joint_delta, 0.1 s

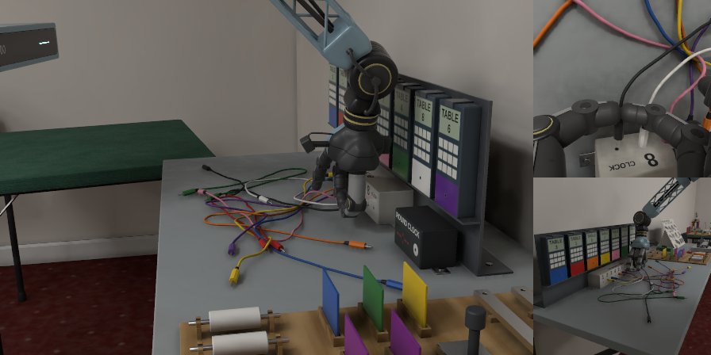R joints 30 73 35 77 -28 50 -94, 795 -53 32, -13 25 -96, -18 95 27, 0, tips 0 -13 158, 30 93 176, 0 8 161, -30 93 177. Torso joints 627. Base. Camera 704 -1193 411, -5 96 -27, 100 4 -3

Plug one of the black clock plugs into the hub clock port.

R495507500484501507498500t500511493i500500500m500484490r500500501 B500500500
